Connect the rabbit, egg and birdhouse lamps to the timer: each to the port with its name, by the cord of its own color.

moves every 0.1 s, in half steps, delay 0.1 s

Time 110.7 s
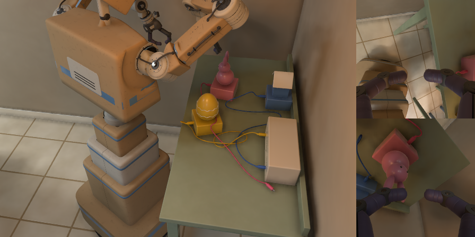C544 R538707574524592531455482587025t500479630i500521631e542632503 L482730623545589503584459465022t500519631i500481630e412648652

R534486422537528521500
R541484408542534527500
R542486403542536531500
R542488403541534533500
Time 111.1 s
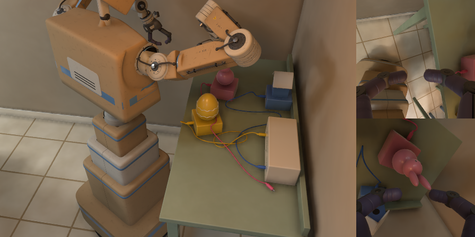C544 R546704555517583553482449584036t500473630i500526631e547655468 L482730622545589503584459465022t500519631i500481630e411648652

R537490407538532533500
R533492410534530536500e445640414
R535494406532528536500e425602424
R538494394528530539500e411570430
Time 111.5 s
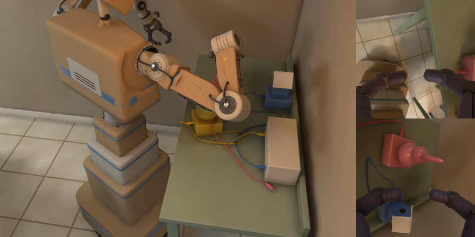C544 R555703536511569572517428567036t500473630i500526631e535687446 L482730623545589503584459465022t500519631i500481630e411649652

R535496392528528539500e414540441
R530500392525526539500e419512449
R531504387521526539500e423482454
R529506386516526538500e428452460
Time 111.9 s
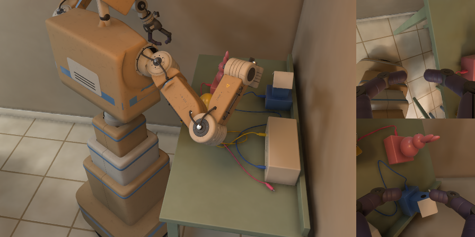C544 R562703512507557582550427546036t500473630i500526631e516691434 L482730622545589503584459465022t500519631i500481630e411648652

R524512387508524536500e442426468
R520516385504524535500e457408482
R518522389499522532500e475398494
R517528390495522530500e496398510
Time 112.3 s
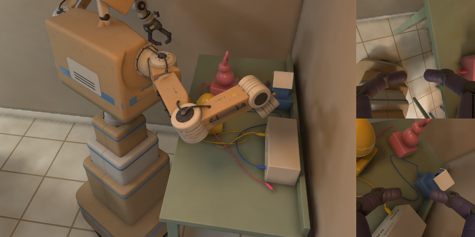C544 R567707487507555583575442532036t500473630i500526631e505672430 L482730622545589503584459465022t500519631i500481630e411648652

R514536391488524530500
R513540393482526529500
R512548399477526528500
R512556406474528531500
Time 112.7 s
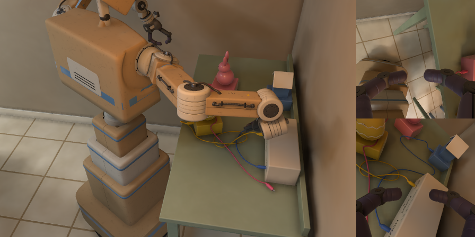C544 R571716464509566575590463522036t500473630i500526631e511658435 L482730622545589503584459465022t500519631i500481630e411649652

R512562413469528530500
R513570419465530530500
R517576428464530527500
R518582438463530524500
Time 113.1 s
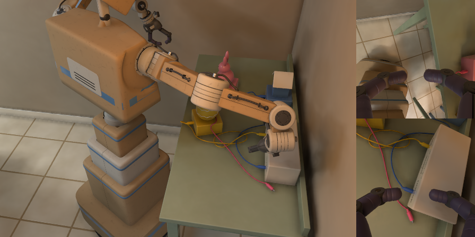C544 R574731446507583556599487507036t500473630i500526631e523658440 L482730622545589503584459465022t500519631i500481630e411649652

R519590451463528522500
R521590463468524518500
R517572480479516511500
R513548494488508504500
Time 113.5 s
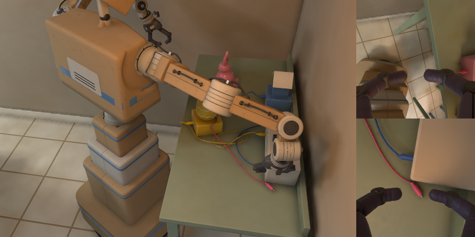C544 R579749437504593536600500491036t500473630i500526631e531668443 L482730622545589503584459465022t500519631i500481630e411649652

R504524500
hold
hold
hold
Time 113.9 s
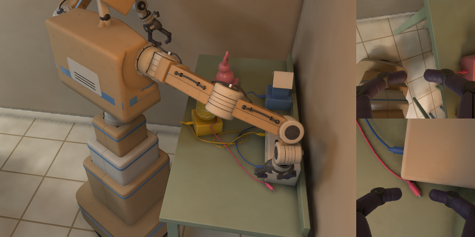C544 R580753436504594534599500490036t500473630i500526631e532670444 L482730622545589503584459465022t500519631i500481630e411649653

hold
hold
R497498501
R498500503
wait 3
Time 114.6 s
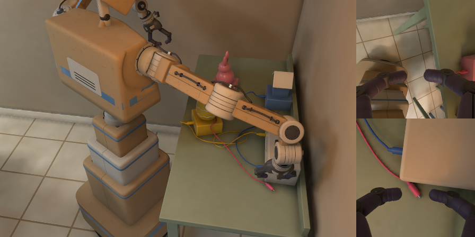C544 R580753437504594534599500490036t500473630i500526631e532670444 L482730622545589503584459465022t500519631i500481630e411649652

R492520502
R489544503
R491546504
R492540505
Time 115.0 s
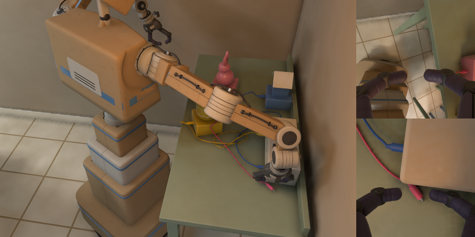C544 R579761437504594534600500490036t500473630i500526631e531674442 L482730622545589503584459465022t500519631i500481630e411649652

R494530501
R496522500
R488512500
R479504499
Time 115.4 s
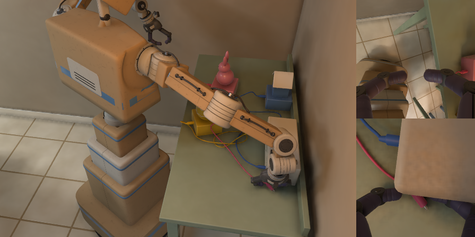C544 R578767437503594534600500490036t500473630i500526631e530676442 L482730622545589503584459465022t500519631i500481630e411649653

R471498498
R468496499
R468496499
R467496500
